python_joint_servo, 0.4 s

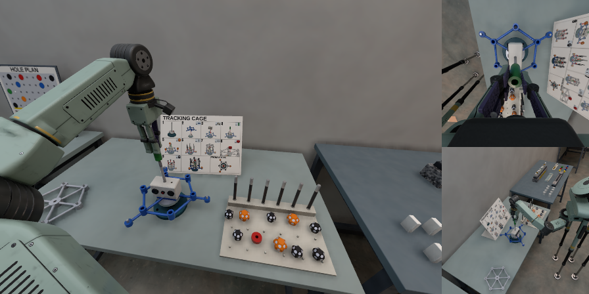R joints -55 112 69 84 69 111 76, 724 75 293, 0 0 -100, 92 -40 0, 22. Torso joints 619. Base. Camera 242 -22 581, 81 -21 -55, -25 -97 0
arm.servo_j([-0.958, 1.954, 1.208, 1.469, 1.197, 1.945, 1.323])
arm.gripper.move(0.022)
torso.move(0.619)
base.move(0.000, 0.000, 0.000)

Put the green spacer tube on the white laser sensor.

arm.servo_j([-0.963, 1.940, 1.214, 1.491, 1.203, 1.931, 1.314])
arm.gripper.move(0.000)
